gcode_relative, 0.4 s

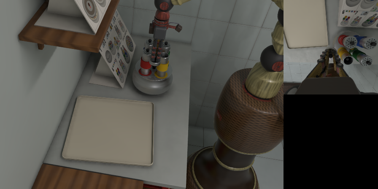R 564 -115 296, 0 0 -100, -21 -98 0, 13. Camera 883 1023 1168, -17 -70 -69, -98 15 9

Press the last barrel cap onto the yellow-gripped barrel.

G91 G1 X-47.2 Y-51.5 Z5.6 A0.1 B0.0 C-0.3 S0.2
